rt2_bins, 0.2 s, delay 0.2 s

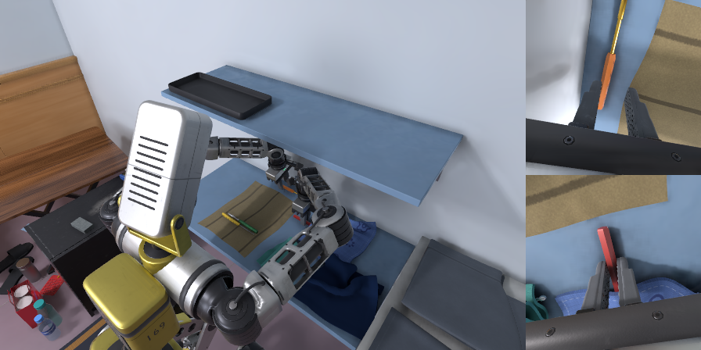R 544 -64 13, 1 0 -100, 100 1 1, 12. L 629 99 49, 28 0 -96, -96 1 -28, 30. Base. Camera -152 -477 873, 59 51 -63, 64 -76 -3

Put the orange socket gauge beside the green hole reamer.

0 128 128 128 128 128 128 255 128 128 128 128 128 128 186 128 128 128
